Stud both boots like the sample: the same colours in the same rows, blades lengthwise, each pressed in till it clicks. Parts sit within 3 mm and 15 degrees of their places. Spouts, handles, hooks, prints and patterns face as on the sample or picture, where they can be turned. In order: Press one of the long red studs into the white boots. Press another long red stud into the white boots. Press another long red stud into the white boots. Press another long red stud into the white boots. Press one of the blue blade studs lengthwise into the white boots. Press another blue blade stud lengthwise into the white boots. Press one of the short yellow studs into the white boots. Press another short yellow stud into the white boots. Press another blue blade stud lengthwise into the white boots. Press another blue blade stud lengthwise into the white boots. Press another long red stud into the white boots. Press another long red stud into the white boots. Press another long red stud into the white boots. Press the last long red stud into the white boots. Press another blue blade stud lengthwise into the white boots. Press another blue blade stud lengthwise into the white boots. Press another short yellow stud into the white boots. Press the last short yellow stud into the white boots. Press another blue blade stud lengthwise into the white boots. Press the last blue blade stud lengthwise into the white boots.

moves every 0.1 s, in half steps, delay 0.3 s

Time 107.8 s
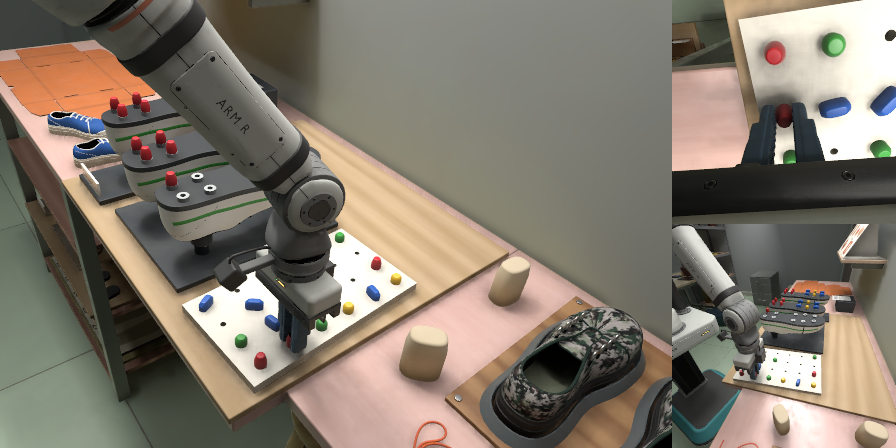C536 R500624361500600500436500577014e444500333

R443430553
R437438557
R431444560
R430448562
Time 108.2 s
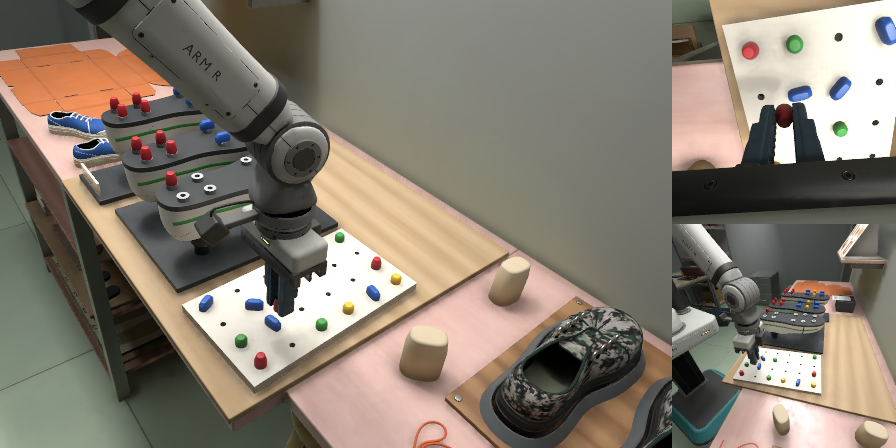C536 R494612367500600500436500577014e435494332

R431452564
R429454565
R429456565
R430458562
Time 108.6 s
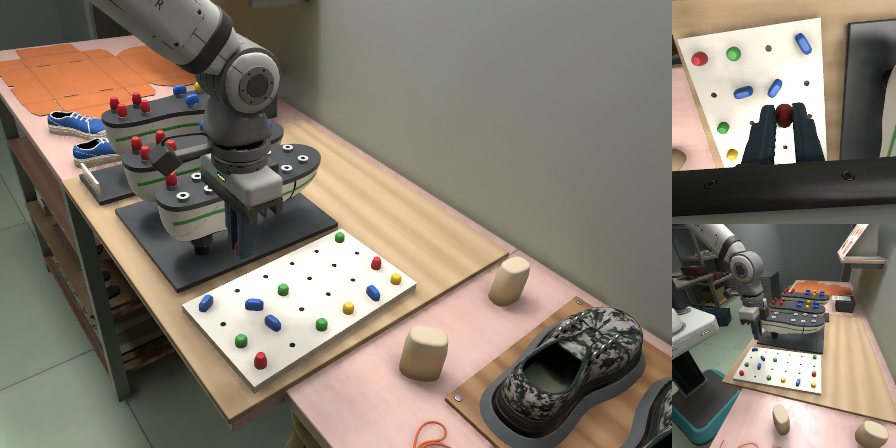C536 R479600380500600500436501577014e423488333

R437464557
R449472546
R465482531
R481490516
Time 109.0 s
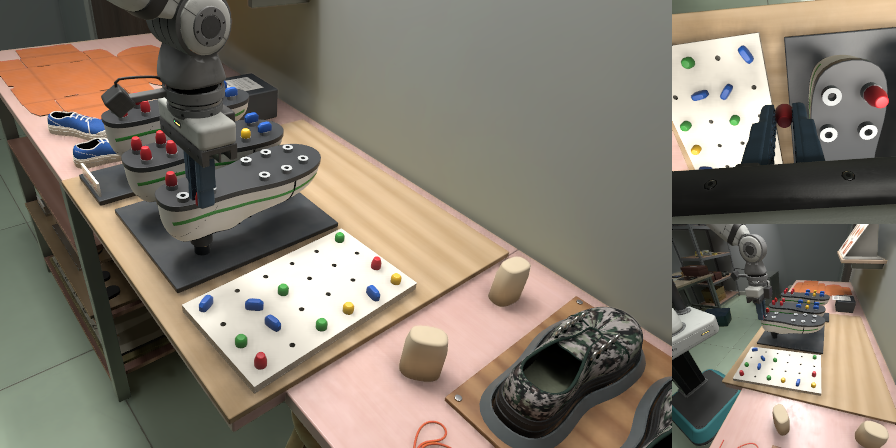C536 R465591393500600500436500577014e414484334

hold
hold
hold
R501514502
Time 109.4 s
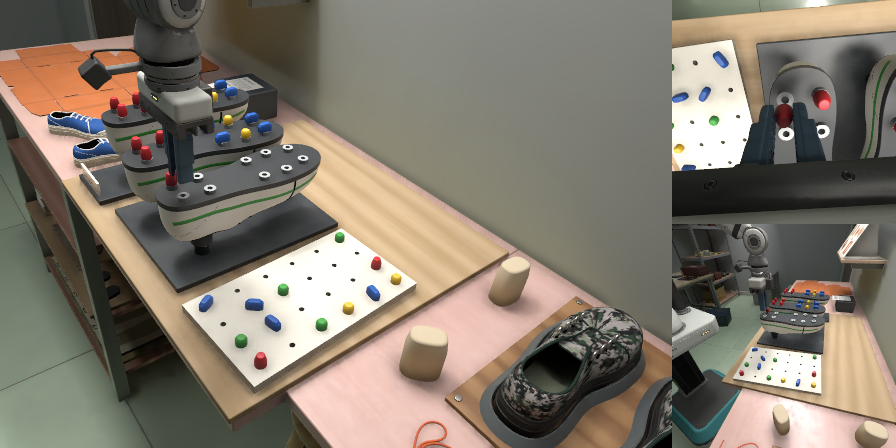C536 R458588398500600500436500577015e410484335

R501524502
R500526500
R499520498
R499516498
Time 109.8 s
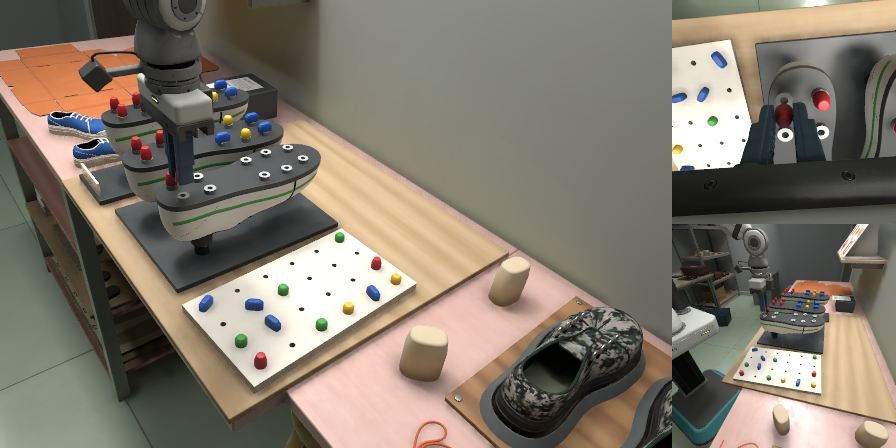C536 R458590398500600500436500577015e410484335

R500514500
R500514500
R500516500
R500522500
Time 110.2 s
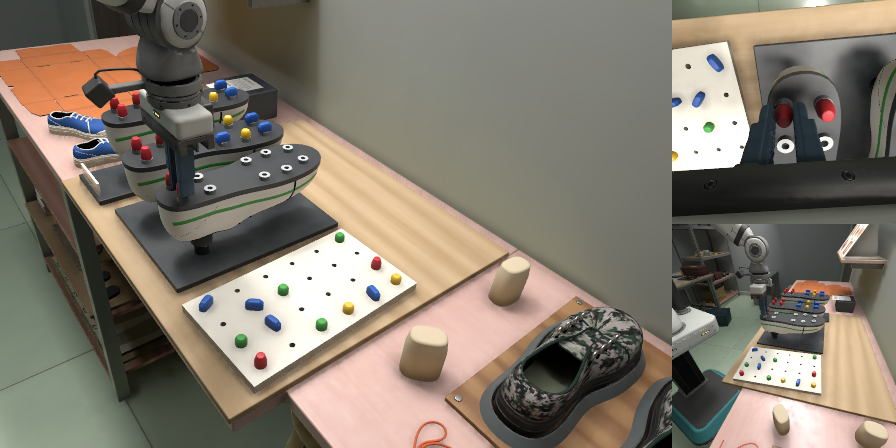C536 R458594398500600500436500577015e411485337

R500528500
R500534500
R500540500
R500540500
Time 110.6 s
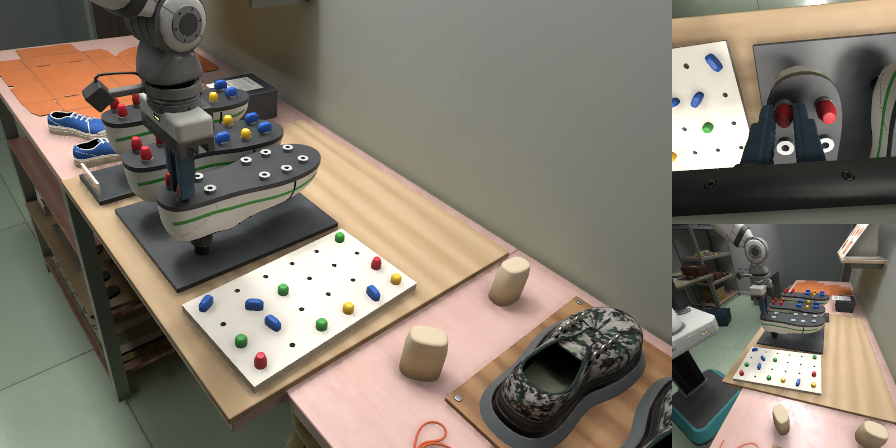C536 R458595398500600501436500577015e412485338

R500538500
R500526500
R500514500
R500504500
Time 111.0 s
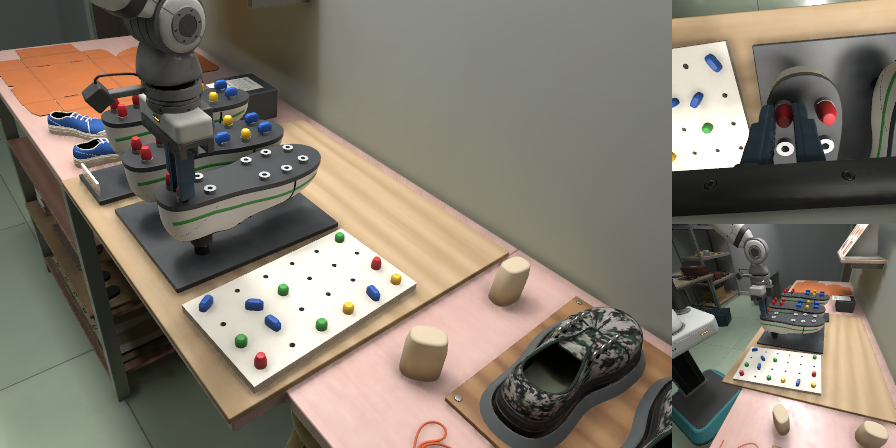C536 R458595398500600501436500577015e412485338

R500498500
R500496500
hold
hold
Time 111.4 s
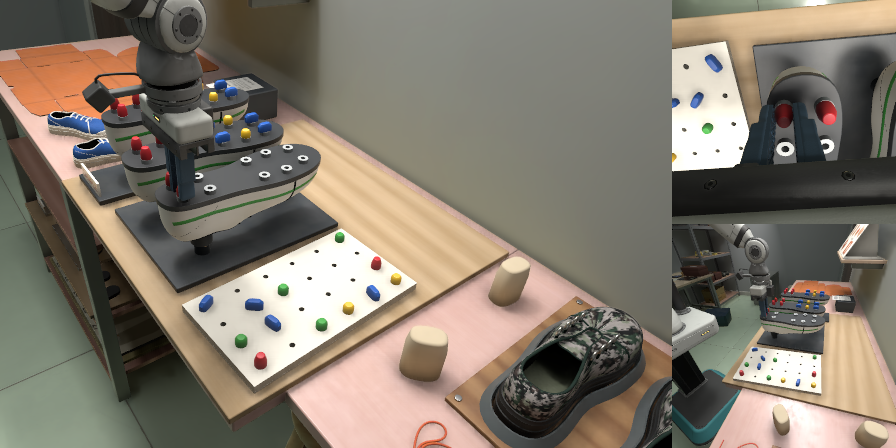C536 R458595398500600500436500577015e411485337

R500500500
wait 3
R500500500500500500510
R500500500500500500509
hold
hold
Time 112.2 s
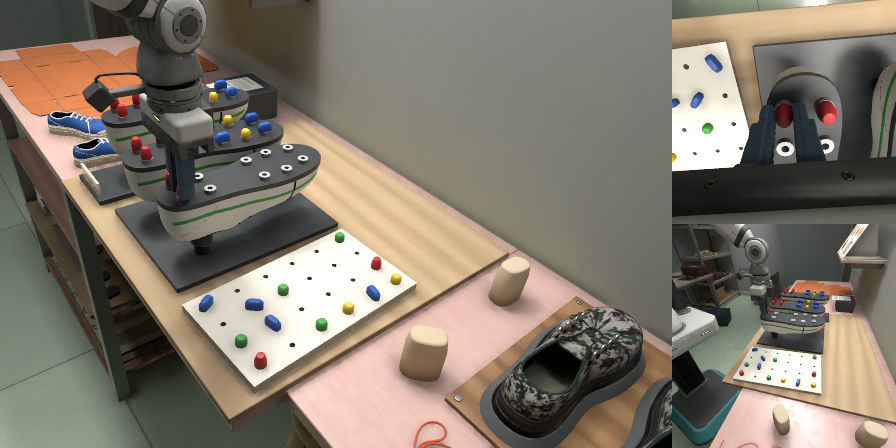C536 R458595398500600500436500577015e411485338

R499494498
R500480500
R501458497
R506428493
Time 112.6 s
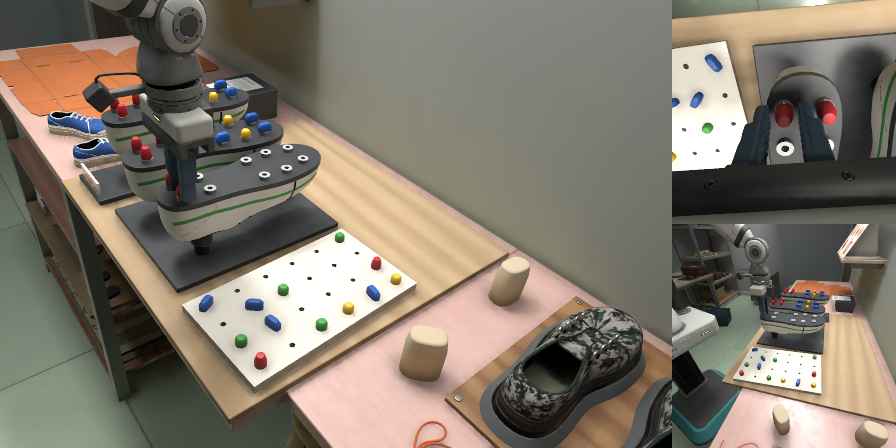C536 R458595398500600500436500577024e411485337

R516420476
R536444449
R551486428
R555526422
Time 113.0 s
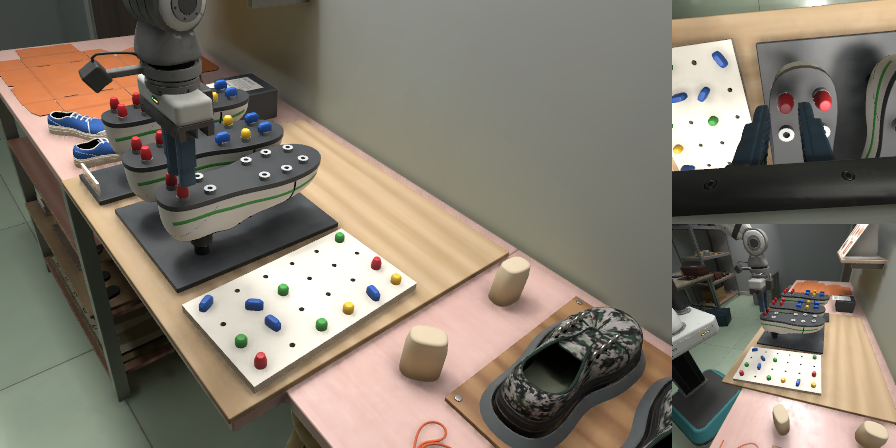C536 R459586398500600500436500577024e409483334

R553554423
R550570426
R549576429
R546576432
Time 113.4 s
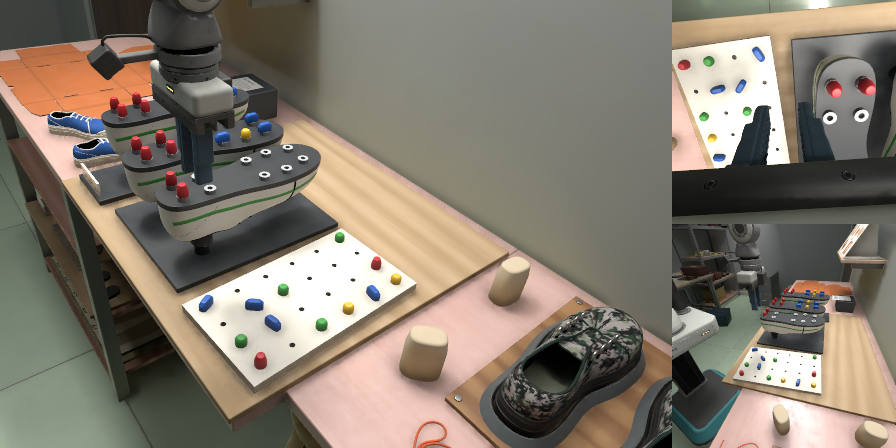C536 R468581385500600501436499577024e409481327

R544578433
R544578433
R544578437
R540572443
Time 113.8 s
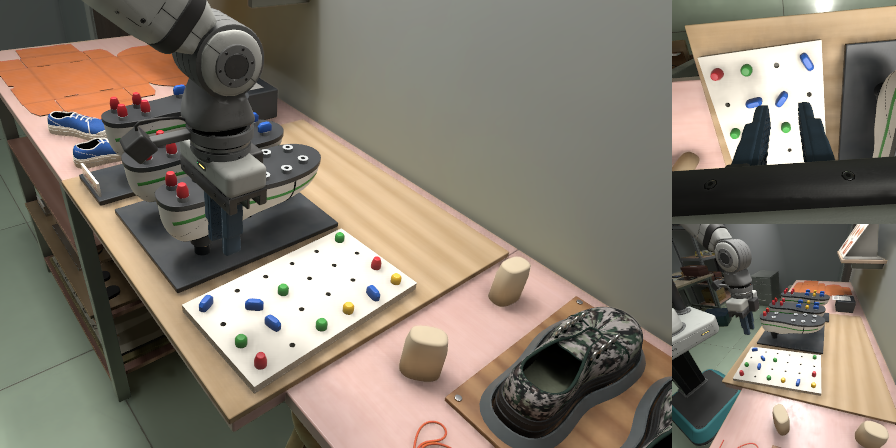C536 R478597370500600500436499577024e418484327

R533560453
R521540466
R512522480
R505508491
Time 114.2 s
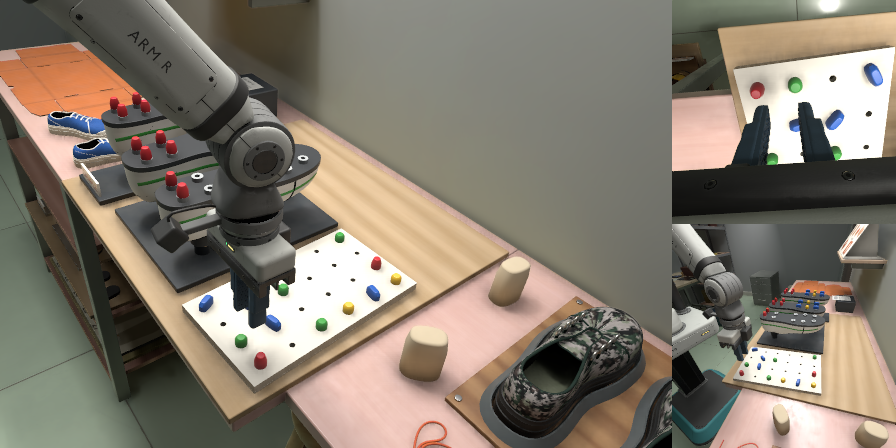C536 R488613358500600500436500577024e430489327

hold
hold
hold
R498520501
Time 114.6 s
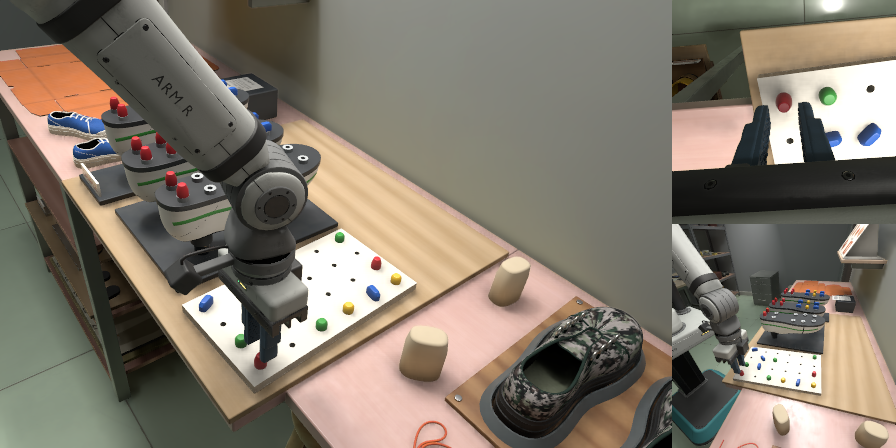C536 R491619353500600500436500577024e435492326

R498540501
R498538501
R500522500
hold
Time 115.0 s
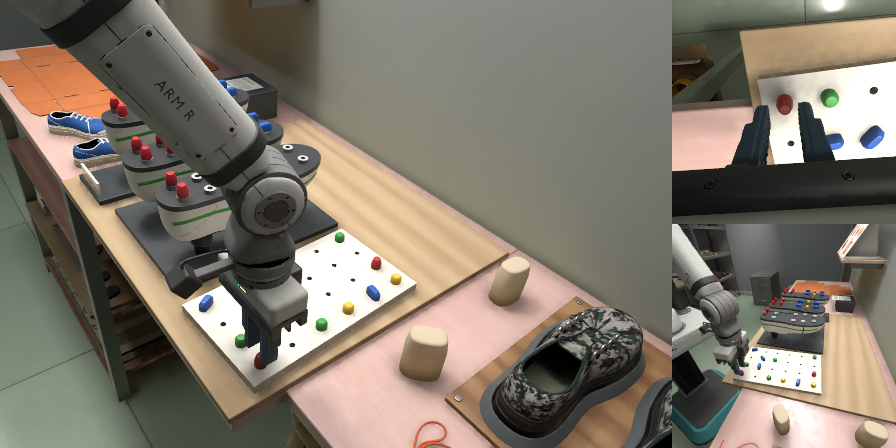C536 R491621352500600500436500577024e436492327

R500502500
hold
R500500500500500500476
hold
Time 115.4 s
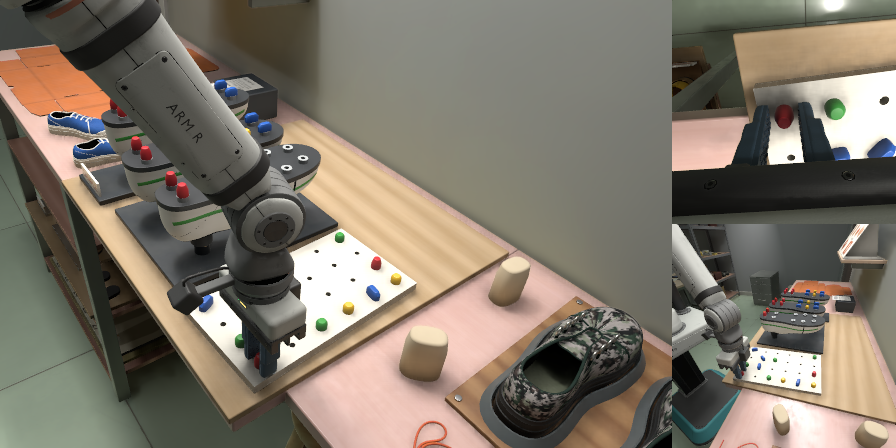C536 R491626353500600500436500577024e439495328

hold
hold
hold
hold
R500492500
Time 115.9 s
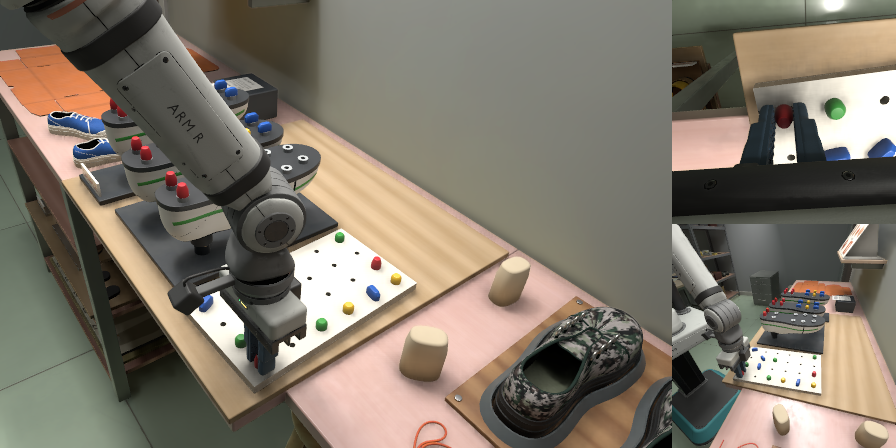C536 R491626353500600500436500577014e439495328

R500478500
R494456511
R486434529
R475424551
R468426565
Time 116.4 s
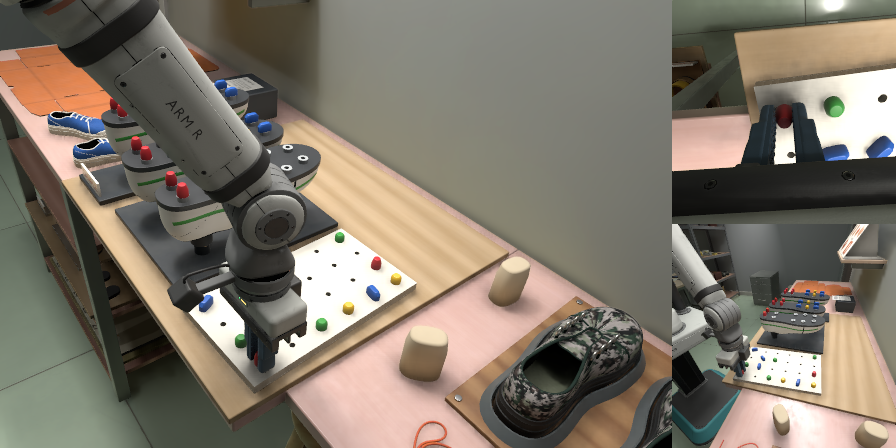C536 R491624353500600500436500577014e438494328

R462432573
R462438578
R460444583
R459450585
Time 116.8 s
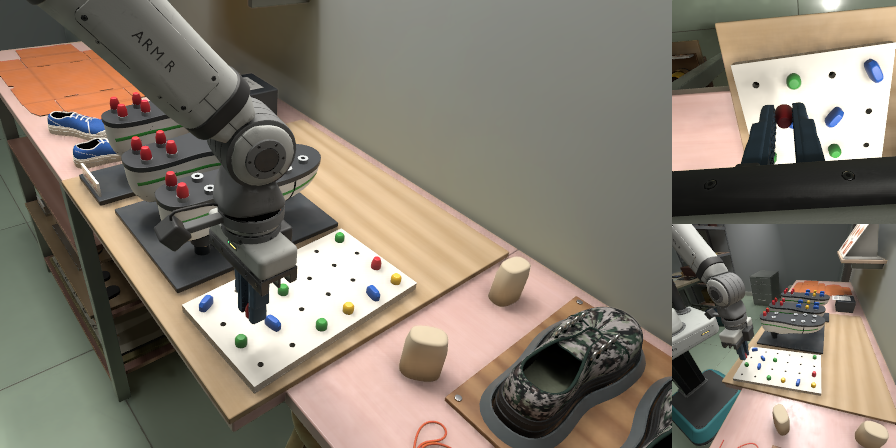C536 R486610362501600500436500577014e428488328

R457452586
R455456587
R456462589
R455470591
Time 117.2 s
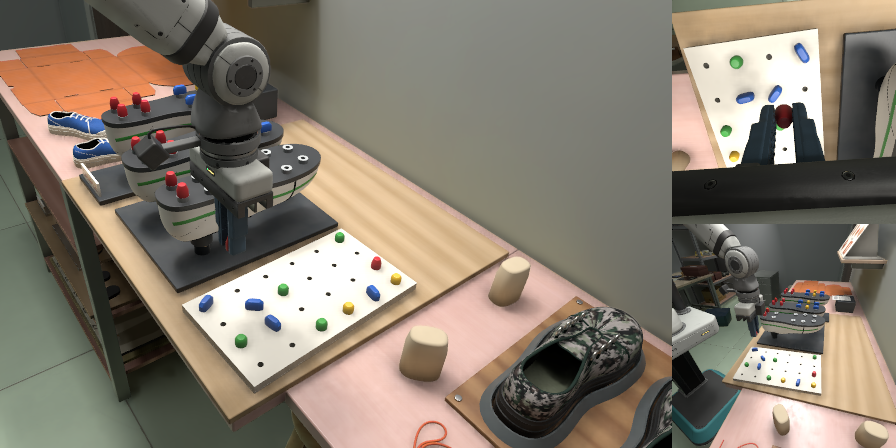C536 R478598378500600500436500577014e419485331

R456478589
R458486584
R466496567
R479502545
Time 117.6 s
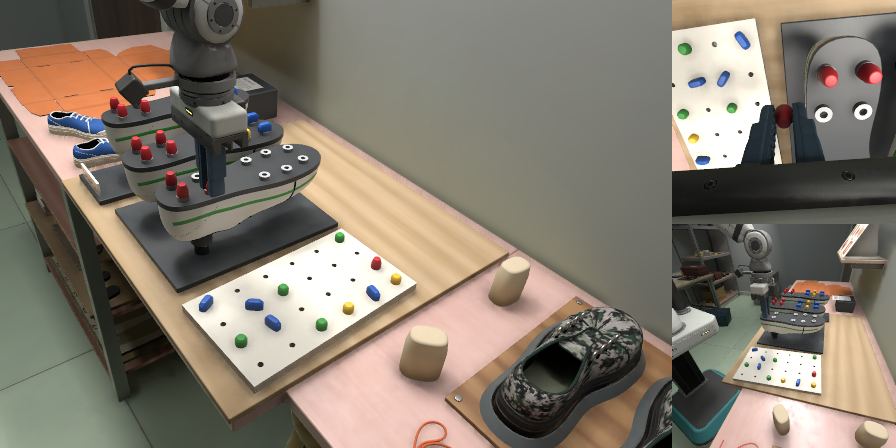C536 R468589397500600500436500577014e415486337

R489504522
R495502509
hold
hold
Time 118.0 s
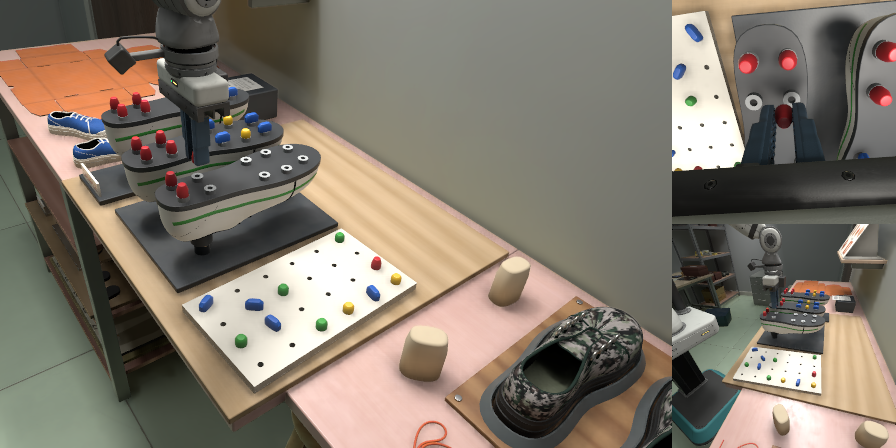C536 R461588411500600500436500577014e413488343

hold
R501512497
R499522498
R499524498
R500518500
